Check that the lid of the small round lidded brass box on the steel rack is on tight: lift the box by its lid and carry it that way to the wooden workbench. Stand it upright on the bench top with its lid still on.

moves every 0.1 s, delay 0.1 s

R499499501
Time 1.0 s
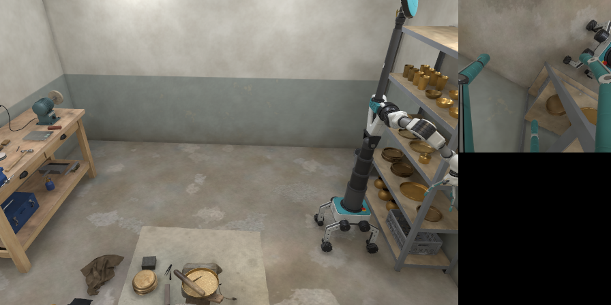C533 R851836630500600500504500600175t500404700i583548700m417548700e777706633

B498502500
B492509500
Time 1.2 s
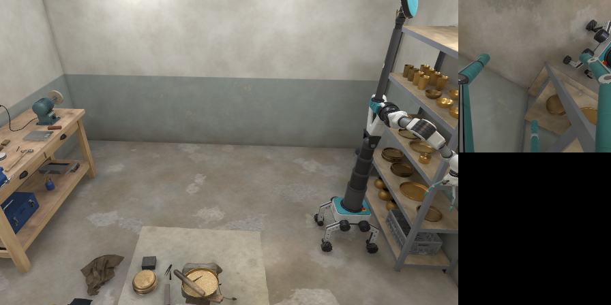C533 R851836630500600500504500600175t500404700i583548700m417548700e777706633

B485518500
B477527500
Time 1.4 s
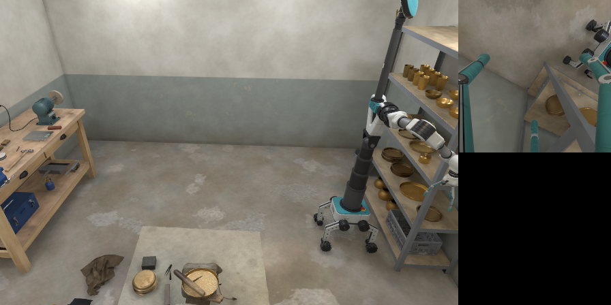C533 R849837632500600501504499600175t500404700i583548700m417548700e776706635

B470535501
B465542501
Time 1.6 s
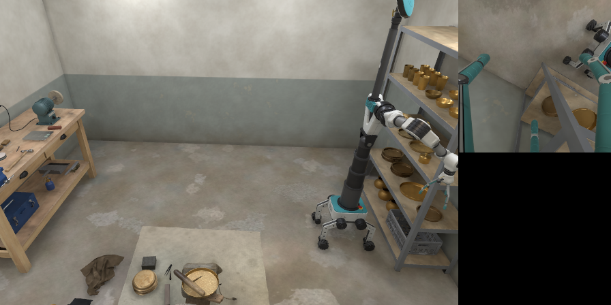C533 R844836638500600501504499600175t500404700i583548700m417548700e771706640

B461546500
R499498503 B458549500
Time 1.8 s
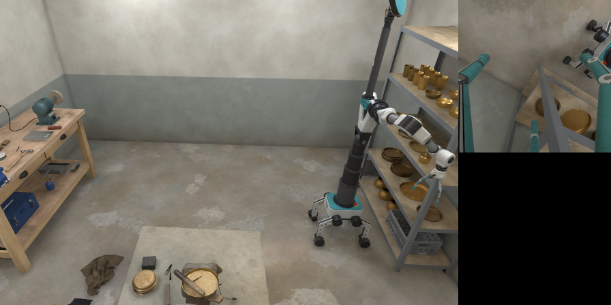C533 R838836646500600500503500600175t500404700i583548700m417548700e765706649

B456550501
B456550501
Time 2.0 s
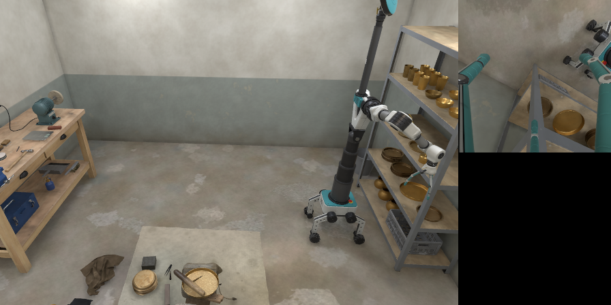C533 R828835660500600500503500600175t500404700i583548700m417548700e756706660

B458548500
B461545500
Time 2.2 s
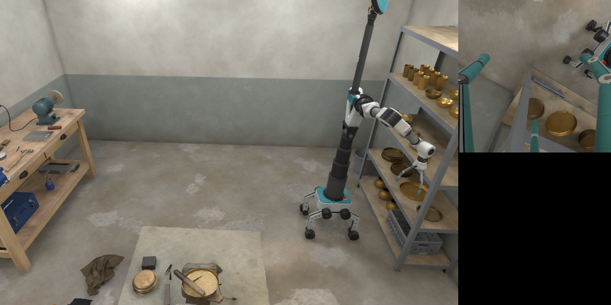C533 R819835672500600500503500600175t500404700i583548700m417548700e747706671

B466539500
B472533500
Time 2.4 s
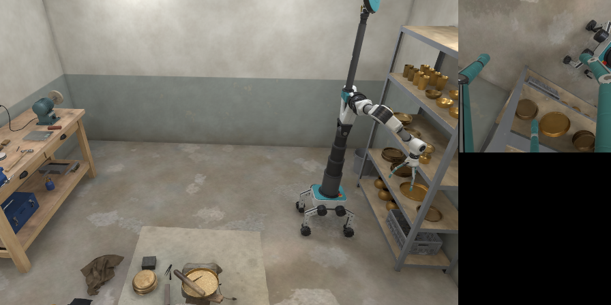C533 R812835679500600500503500600175t500404700i583548700m417548700e739706681

B478525500
B485517500
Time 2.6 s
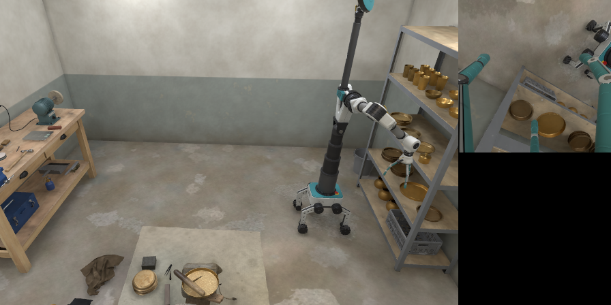C533 R806835687500600500503500600175t500404700i583548700m417548700e733707689

B493508500
hold
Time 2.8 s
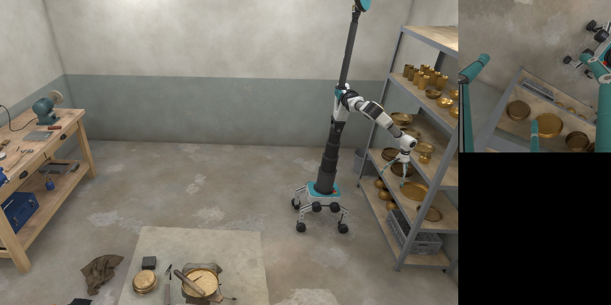C533 R802835691500600500503500600175t500404700i583548700m417548700e730707693

hold
hold
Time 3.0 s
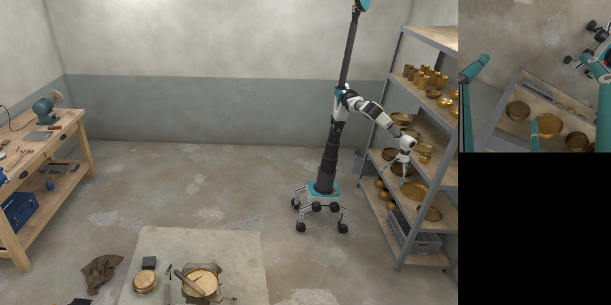C533 R802836691500600500503500600175t500404700i583548700m417548700e729707693

hold
hold
